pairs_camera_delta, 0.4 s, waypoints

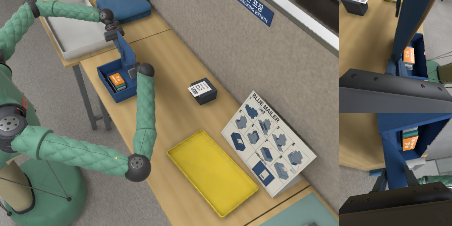R -200 -238 1752, -40 -17 90, -85 43 -30, 45. L -285 -369 1855, 39 92 8, -87 40 -29, 6. Base. Camera 1421, 1 -61 -79

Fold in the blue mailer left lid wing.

R: position x=+18 y=+28 z=-49 rotation rx=-1.1 ry=+0.8 rz=-0.7 | L: position x=+0 y=+1 z=-1 rotation rx=-0.1 ry=+0.0 rz=+0.0 grip=-6 | base forward=+0 left=+0 turn_left=+0.0
